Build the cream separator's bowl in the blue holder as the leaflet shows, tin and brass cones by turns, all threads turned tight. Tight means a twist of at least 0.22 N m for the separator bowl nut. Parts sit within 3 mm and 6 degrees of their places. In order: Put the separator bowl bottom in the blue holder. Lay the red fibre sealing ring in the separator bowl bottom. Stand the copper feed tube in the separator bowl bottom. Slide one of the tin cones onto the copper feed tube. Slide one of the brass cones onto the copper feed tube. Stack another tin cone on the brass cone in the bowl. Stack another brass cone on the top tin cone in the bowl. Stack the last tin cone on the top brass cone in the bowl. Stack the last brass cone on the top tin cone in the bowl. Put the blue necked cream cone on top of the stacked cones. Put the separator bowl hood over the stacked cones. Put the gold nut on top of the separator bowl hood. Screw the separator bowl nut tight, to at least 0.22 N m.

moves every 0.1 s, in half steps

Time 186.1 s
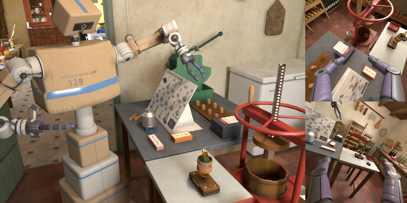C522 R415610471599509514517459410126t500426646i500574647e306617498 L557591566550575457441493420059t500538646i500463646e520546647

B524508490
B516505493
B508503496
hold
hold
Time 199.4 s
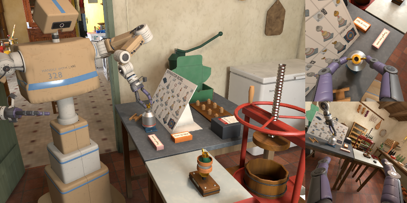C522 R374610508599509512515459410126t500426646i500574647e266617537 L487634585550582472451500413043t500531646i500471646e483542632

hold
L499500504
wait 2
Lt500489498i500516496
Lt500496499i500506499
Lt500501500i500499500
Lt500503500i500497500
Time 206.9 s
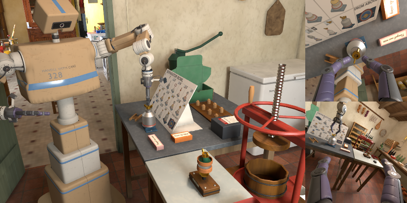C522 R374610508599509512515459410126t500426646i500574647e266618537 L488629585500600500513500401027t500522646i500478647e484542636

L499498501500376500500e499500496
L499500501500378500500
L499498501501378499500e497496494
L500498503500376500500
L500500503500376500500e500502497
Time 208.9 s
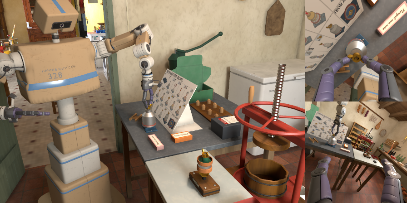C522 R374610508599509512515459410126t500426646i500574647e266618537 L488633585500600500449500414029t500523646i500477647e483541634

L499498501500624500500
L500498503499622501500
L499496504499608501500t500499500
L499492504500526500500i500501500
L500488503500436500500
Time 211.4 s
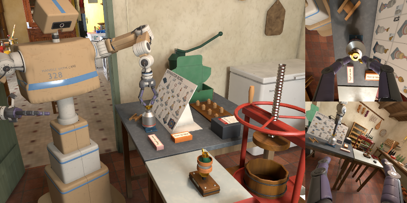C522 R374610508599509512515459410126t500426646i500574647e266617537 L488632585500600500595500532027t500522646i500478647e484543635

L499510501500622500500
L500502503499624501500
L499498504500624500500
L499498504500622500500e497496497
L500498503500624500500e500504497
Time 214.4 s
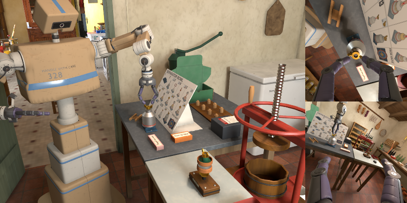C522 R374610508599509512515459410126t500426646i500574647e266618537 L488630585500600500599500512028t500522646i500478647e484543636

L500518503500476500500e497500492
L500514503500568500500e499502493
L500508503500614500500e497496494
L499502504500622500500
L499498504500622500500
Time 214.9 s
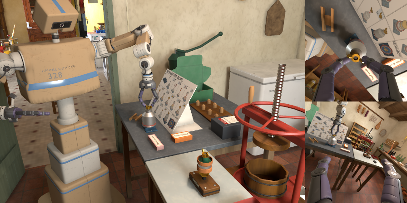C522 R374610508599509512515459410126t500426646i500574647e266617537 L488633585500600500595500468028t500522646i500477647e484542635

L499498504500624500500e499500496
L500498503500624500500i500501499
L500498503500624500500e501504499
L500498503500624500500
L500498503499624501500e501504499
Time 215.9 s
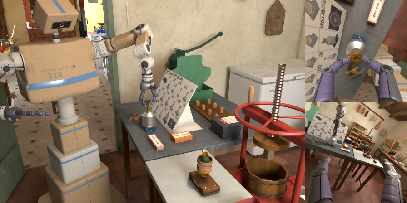C522 R374610508599509512515459410126t500426646i500574647e266617538 L488634585500600500416500445028t500523646i500478646e483541634

L499498504500606500500
L499494504500524500500
L500488503500434500500i500500501
L500484503500386500500
L500482503500376500500i500499500e500500500
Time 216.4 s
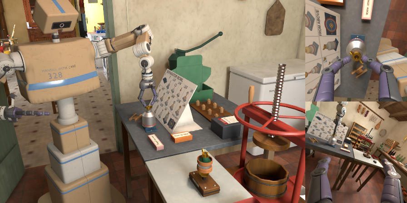C522 R374610508599509512515459410126t500426646i500574647e266617537 L488632585500600500417500444028t500522646i500478647e484543635

L499482501499378499500e500500500
L499484501499376499500e501504501
L499490501500378500500e499498499
L500494503500376500500e499498496
L499496501500374500500e499498496
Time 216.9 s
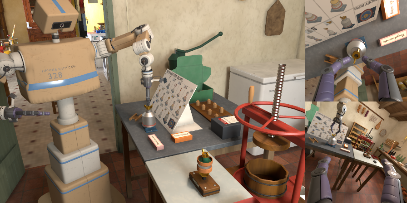C522 R374610508599509512515459410126t500426646i500574647e266617537 L488629585500600500513500401028t500522646i500478646e484542636

L497498503500376500500e499500496
L499498501500378500500
L500498503500378500500e499500496
L500500503500376500500
L499500501500376500500e499498496
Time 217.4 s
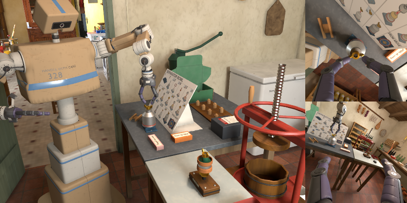C522 R374610508599509512515459410126t500426646i500574647e266618537 L488629585500600500594500467028t500522646i500478646e484542636

L499508501500374500500
L500514503499392499500e503512494
L499518504500474500500
L500516503500564500500
L500510503500614500500
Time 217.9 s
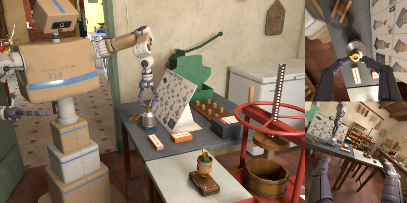C522 R374610508599509512515459410126t500426646i500574647e266617537 L488633585500600500599500512028t500522646i500478646e485544635

L499502501500624500500
L499498504500626500500i500501500
L499498504500626500500
L500498503500626500500e497496497
L500498503500624500500
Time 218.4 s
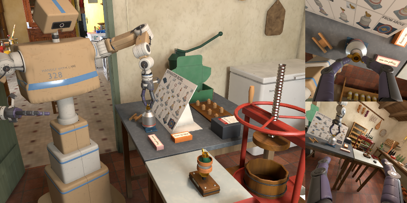C522 R374610508599509512515459410126t500426646i500574647e266617538 L488634585500600500554500416028t500523646i500478646e484542634

L500498503500624500500e500500500
L500498503500626500500
L500498503500622500500e501506499
L500498503500624500500
L500498503500624500500i500501500e501504499
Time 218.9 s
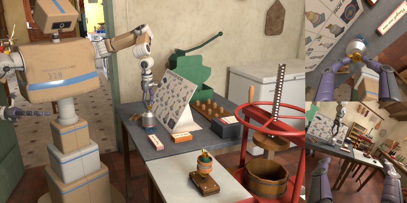C522 R374610508599509512515459410126t500426646i500574647e266618537 L488634585501600500448500414028t500523646i500478646e484542635

L499496501500624500500
L499498501500624500500i500501501
L499498504500616500500
L499498504501572501500
L499498504501528501500i500501500
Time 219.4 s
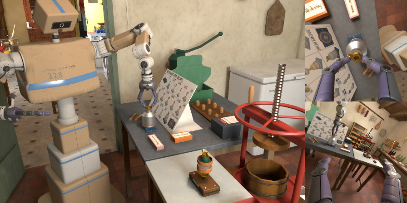C522 R374610508599509512515459410126t500426646i500574647e266617538 L488634585501600500400501495028t500523646i500478647e483540634

Li500500499
hold
L500496503500492500500
L500492503500450500500
L500488503499406499500
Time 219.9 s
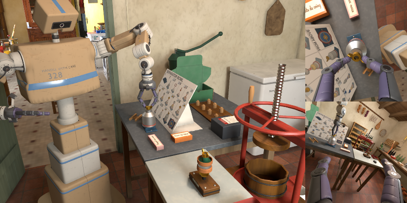C522 R374610508599509512515459410126t500426646i500574647e266617538 L488633585500600501401500484028t500523646i500478646e483540634

L500484503499382499500
L499482501500376500500
L499482501500378500500
L499486501500376500500
L499490501499376499500e500500500
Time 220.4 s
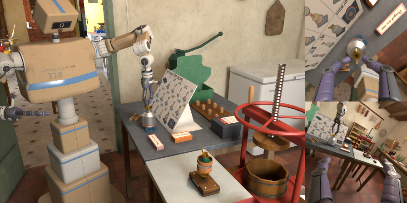C522 R374610508599509512515459410126t500426646i500574647e266617537 L488630585500600500469500405028t500522646i500478646e484543636

L499494501499378499500e499496499
L499496501500376500500e496492496
L500498503500374500500
L500498503500378500500e500502497
L499498504500376500500e499498499
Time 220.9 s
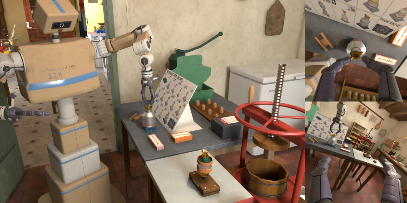C522 R374610508599509512515459410126t500426646i500574647e266617537 L488629585500600500572500430028t500522646i500478646e484543636

L499498501500376500500
L499502501500378500500e499500496
L500508503500378500500
L500514503500394500500
L499518504500474500500
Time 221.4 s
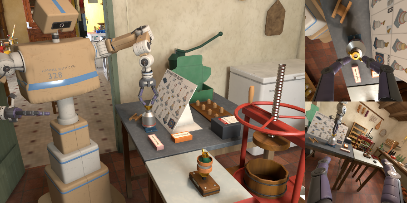C522 R374610508599509512515459410126t500426646i500574647e266618537 L488631585500600500596500529028t500522646i500478646e485544636

L499518501500564500500e499500493
L499508501500612500500e496492493
L499500501500622500500
L499498504500622500500
L499498504500624500500
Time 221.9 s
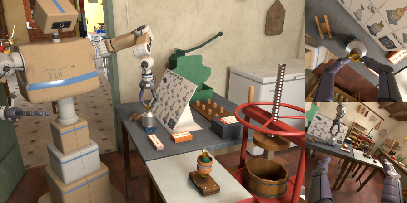C522 R374610508599509512515459410126t500426646i500574647e266617538 L488634585500600500585500448028t500523646i500478646e484543635

L499498504500624500500
L500498503500626500500e499498499
L500498503499624501500
L500498503499624501500e501504499
L500498503500624500500
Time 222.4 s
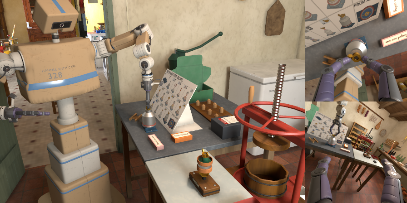C522 R374610508599509512515459410126t500426646i500574647e266617537 L488634585500600500490500400028t500523646i500478646e484542635

L500498503500624500500e500504497
L499498501500624500500
L500498503500624500500
L500498503500626500500
L500498503500606500500
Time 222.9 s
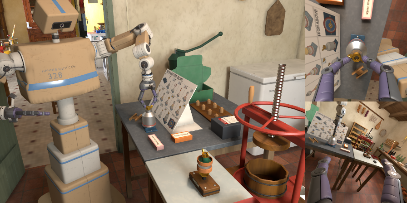C522 R374610508599509512515459410126t500426646i500574647e266618537 L488634585500600500407500464028t500523646i500478646e483540634

L499494504500526500500
L499488504500436500500
L500484503499386501500
L500482500499378499500
L499482501500376500500
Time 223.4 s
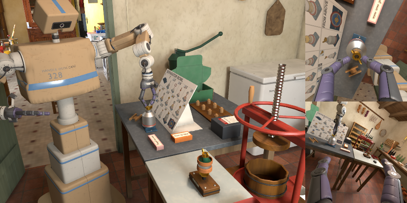C522 R374610508599509512515459410126t500426646i500574647e266618537 L488631585500600500431500427028t500522646i500478646e484541635

L499484501500378500500
L499490504500378500500e503506500
L499496501500378500500e499498496
L499496501500378500500
L499498501500378500500e499500496
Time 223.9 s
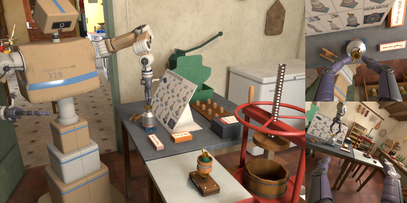C522 R374610508599509512515459410126t500426646i500574647e266617537 L488629585500600500534500406028t500522646i500478646e484543636

L500498503500376500500
L500498503500376500500e499500496
L499498504500374500500e499500496
L499500501500376500500
L499508501500378500500e500506494
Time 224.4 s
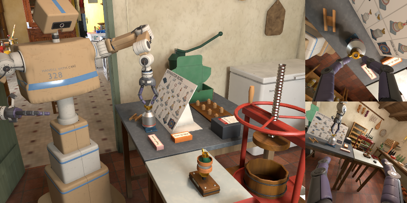C522 R374610508599509512515459410126t500426646i500574647e266618537 L488630585500600500599500489028t500522646i500478646e485543636

L500516503500392500500e500506492
L500516503500476500500e500504494
L499516501500564500500e500506494
L497510503500612500500
L499502504500622500500
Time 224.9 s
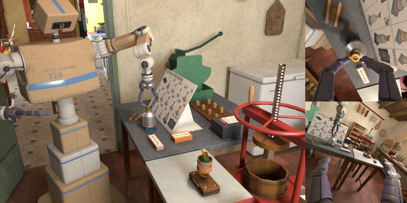C522 R374610508599509512515459410126t500426646i500574647e266618537 L488634585500600500599500488028t500522646i500478646e484544635

L500498503500622500500
L500498503500624500500
L500498503500624500500e499498496
L499498504500624500500
L500498503500622500500e501502501
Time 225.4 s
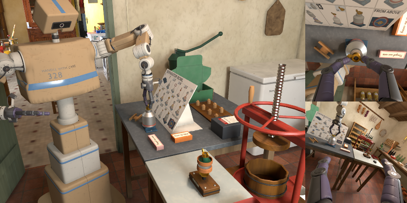C522 R374610508599509512515459410126t500426646i500574647e266617537 L488634585500600500533500406028t500522646i500478646e484542634

L500498503500622500500
L500498503499624501500e501504499
L499498501499624501500
L500498503500624500500
L500498503500622500500e500504497
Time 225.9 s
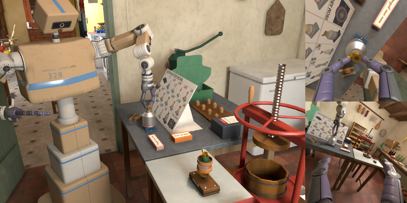C522 R374610508599509512515459410126t500426646i500574647e266617538 L488634585500600500430500428028t500523646i500478646e483541634

L499496501500622500500
L499496504500608500500
L499494504500524500500
L500488503500434500500
L500484503500386500500
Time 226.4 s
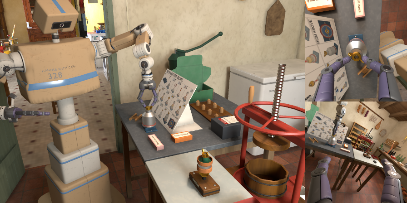C522 R374610508599509512515459410126t500426646i500574647e266618537 L488633585500600500407500464028t500523646i500478646e483541635

L499482501499376499500
L499482501499376499500e501502501
L499484501500376500500e501502501
L499490501500378500500e501504499
L500496503500376500500e500504497
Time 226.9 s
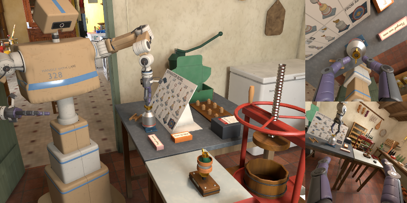C522 R374610508599509512515459410126t500426646i500574647e266617537 L488630585500600500491500400028t500522646i500478646e484543636

L500498503500378500500e497496497
L499496501500376500500
L499496501500376500500e499498496
L500498503500376500500
L500498503499376499500e500500497
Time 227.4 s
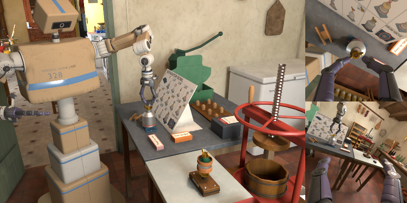C522 R374610508599509512515459410126t500426646i500574647e266617537 L488630585500600500585500448028t500522646i500478646e484543636

L499502504500378500500e499498496
L497508503500374500500
L499514501500382500500
L500510503500428500500
L500502503500470500500
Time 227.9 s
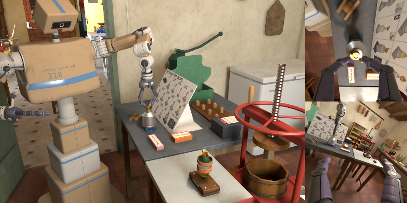C522 R374610508599509512515459410126t500426646i500574647e266617538 L488632585500600500591500541028t500522646i500478646e485546636

hold
hold
hold
hold
L500506503500544500500
L500512503500586500500e496494493
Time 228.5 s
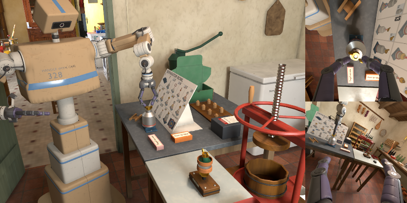C522 R374610508599509512515459410126t500426646i500574647e266617538 L488633585500600500594500533028t500522646i500478646e485546635

L499510501500604500500e494490494
L499502501500606500500e493486493
L499498504500606500500
L499498504500606500500
L500500503500608500500
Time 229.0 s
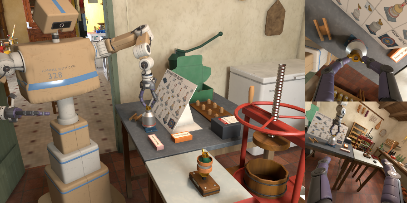C522 R374610508599509512515459410126t500426646i500574647e266617537 L488634585500600500582500443028t500522646i500478647e484542634

L500502503500608500500e500502497
L500502503499606501500
L500502503499608501500e503508500
L500498503500608500500
L500498503500606500500e500502497
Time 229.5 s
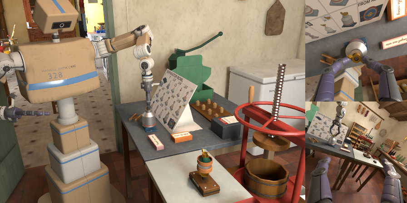C522 R374610508599509512515459410126t500426646i500574647e266618537 L488635585500600500500500400028t500523646i500478646e484543634

L499498501500608500500
L499498501500602500500
L499496501500586500500e501506499
L500498503499566501500i500501500
L500498503499538501500
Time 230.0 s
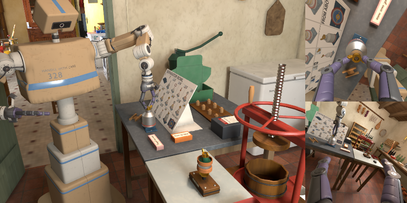C522 R374610508599509512515459410126t500426646i500574647e266618537 L488635585500600500427500432029t500523646i500477647e484543634

Li500502500
hold
hold
L500498503499530499500
L500498503499560499500
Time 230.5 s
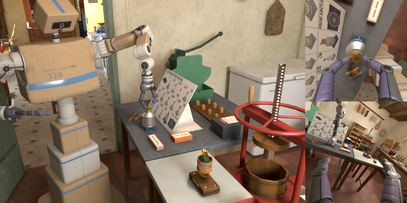C522 R374610508599509512515459410126t500426646i500574647e266618537 L488635585500600500418500443029t500524646i500478647e484543635

L500498503500572500500t500498500
L499498504501570501500
L499498504500544500500
L499498504t500497499
L499498504500506500500
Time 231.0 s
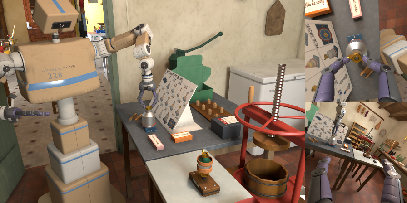C522 R374610508599509512515459410126t500426646i500574647e266618537 L488635585500600500402500482030t500524647i500477647e483541634

Lt500497499
Lt500496499i500503499
L499498504500500500500
L499494504500482500500
L500488503500460500500t500502499i500497499
L500474503500448500500t500515499i500485499
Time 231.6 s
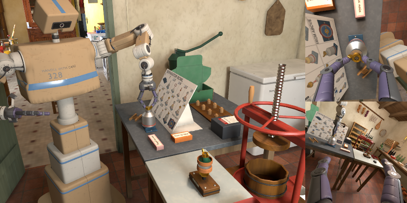C522 R374610508599509512515459410126t500426646i500574647e266618537 L488634585500600500405500468028t500523646i500478646e483541634

L500462503500448500500t500507500i500493500
L497458503500466500500t500514500i500486500
L496458504t500519500i500481500
L487450515497498497500
L472440528494500494500
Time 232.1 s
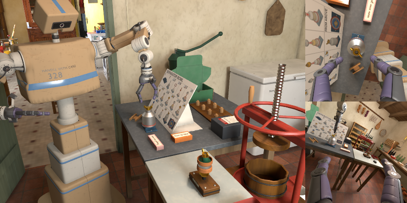C522 R374610508599509512515459410126t500426646i500574647e266618537 L487624586501600499416500445076t500547646i500455647e483537638

L450446549490502490500
L433458566487502487500t500501500
L430466569486500486500e491474576
L436470563487500487500e480464565
L455480545493500493500e483474540
